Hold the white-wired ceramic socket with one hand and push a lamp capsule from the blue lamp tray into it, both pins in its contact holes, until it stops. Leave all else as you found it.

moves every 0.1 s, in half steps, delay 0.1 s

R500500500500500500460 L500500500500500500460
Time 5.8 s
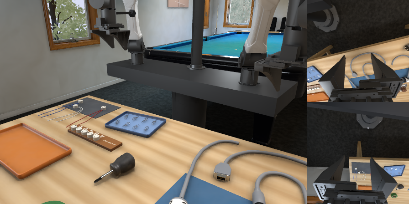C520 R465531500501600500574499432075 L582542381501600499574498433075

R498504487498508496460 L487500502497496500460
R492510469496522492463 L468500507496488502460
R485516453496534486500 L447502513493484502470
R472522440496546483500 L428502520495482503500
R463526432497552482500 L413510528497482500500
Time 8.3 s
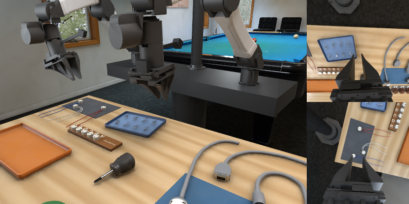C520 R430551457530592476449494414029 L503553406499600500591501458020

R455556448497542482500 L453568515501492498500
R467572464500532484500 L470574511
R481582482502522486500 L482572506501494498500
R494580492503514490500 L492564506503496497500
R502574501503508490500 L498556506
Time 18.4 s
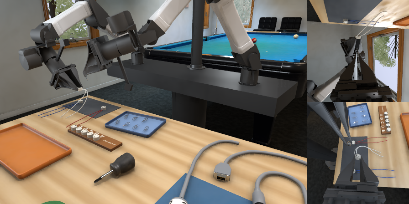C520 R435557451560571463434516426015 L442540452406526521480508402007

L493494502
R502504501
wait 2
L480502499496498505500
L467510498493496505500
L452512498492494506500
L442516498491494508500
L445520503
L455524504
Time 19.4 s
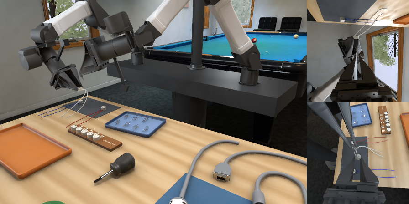C520 R435557451560571462434516426015 L437541452405524520481505402007

L472534502494498500500
L489544501497498497500
L497540500
hold
L497514500
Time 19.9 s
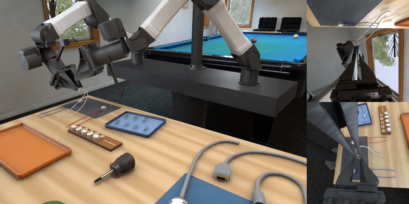C520 R435557451560571462434516426015 L434546453405525519482505402007

L496504502499500502500
L499502502
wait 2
R503498497500504494500 L502506501500500497500
R504494495499506492500 L504508498
R504494495499504492500 L503506497
R504492495498502493500 L501504498
R503492497497500497500 L500502500500500500500
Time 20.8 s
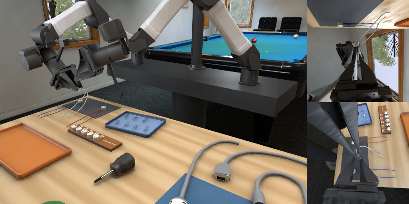C520 R435557451560570462434517427015 L434546452405525518482505402007

R501494498
hold
hold
R501496498
hold
hold
R503490497498504493500 L504508501501500496500
R504488495 L507512501501500493500
R503490497 L506510500501500496500
R501496498500502497500 L503506500
L501504498501500498500
R500498500500500500500
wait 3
L504508501501500496500
L507516501501500493500
R500494497 L513524500502500488500
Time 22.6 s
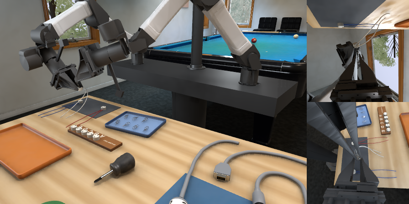C520 R435557450561570462434518427015 L434546452405526518482505402007

R498488496497500500500 L517536501503500484500
R495474493493502499500 L528564501504498477500
R492458491487502497500 L540596500507498467500
R490442487483504496500 L558628499508496454500
R490428481478504495500 L574654500510496445500
R490424481475504495500 L577662499509494442500
R490422481 L578664501511494441500
L578662501
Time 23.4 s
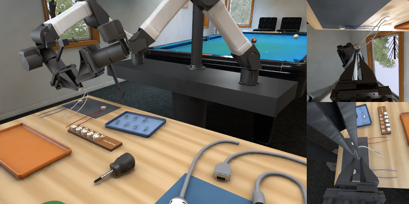C520 R435556450561570462434518427015 L435549452406529519483506402007

R490424481475504495500
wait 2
R490406478470506493500 L602692503511494428500
R487386476464506490500 L628726504513494414500
R484368473459508489500 L655758506515492402500
R481348470452508488500 L684786506516492388500
R477330468446508486500 L712812510517490375500
R475312468441508486500 L738836513520488362500
R473296467435510484500 L768858518522488348500
R472282465430510483500 L791870522524488339500
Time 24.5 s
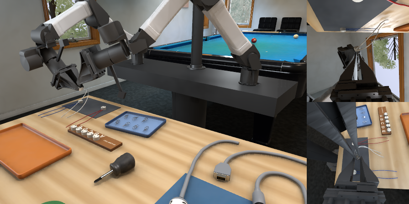C520 R435556450561569461434518427015 L436552453407533519482507402007

R472280465429510485500 L794868521522486338500
R472280465
L794866521
R473284467432510484500 L790858520522486341500
R475306468439508485500 L757834516521488355500
R478332471448508487500 L721804512519488372500
R482358472457508489500 L684770509516490388500
R487384476464506490500 L648736508514490407500
R491410479472506492500 L618698506511492423500
R497436485480504493500 L594662504509494437500
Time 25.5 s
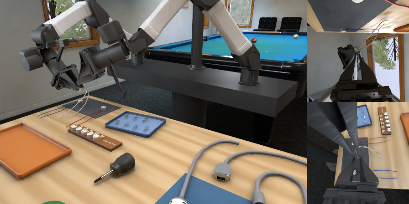C520 R435556450561569461434518427015 L436551452407533519483507402007

R499460492488502495500 L566620503508496454500
R503482500494502498500 L538578501503496471500
R503502505503500500500 L517532501500498487500
R505522510509498502500 L499492502497500503500
R502520510 L482444500496500520500
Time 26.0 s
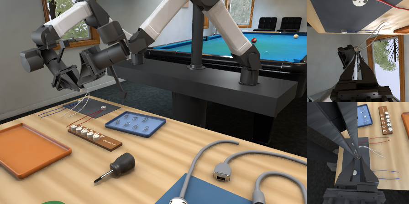C520 R436558451562569462434519427015 L436551453407533519483507402007

L469414500494502532500
R496502502503500503500 L479440498495500522500
R493488496499502502500 L491474495498500512500
R491486495496502502500 L494484495498498509500
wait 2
R497492497497500500500 L497490497498500506505
R497496500500500500500 L500496497497500503500
L500498500
L504498501497502500500
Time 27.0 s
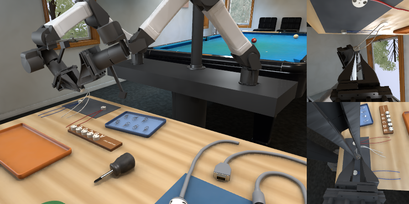C520 R436558451562569463434520427015 L435550453407532518483506402012

L513490500498502499500
L525480498500504497517
R493500496500502503500 L541468498
R487502491498502509500 L556456503
R483506486499502517500 L566446503
R481510482498502527500 L572442498
